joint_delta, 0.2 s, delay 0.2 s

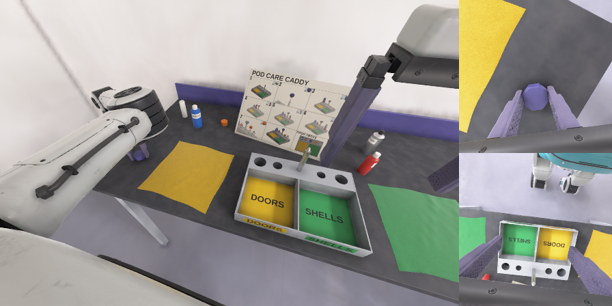R joints 133 36 -97 108 -52 97 -108, 349 -130 358, 0 0 -100, 0 100 0, 128. L joints 85 2 104 65 89 75 146, 486 536 24, 0 0 -100, -56 83 0, 46. Torso joints 387. Base. Head 18 46. Camera 147 25 537, 66 21 -72, 31 -95 0

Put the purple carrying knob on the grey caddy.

L544487473529475539492490
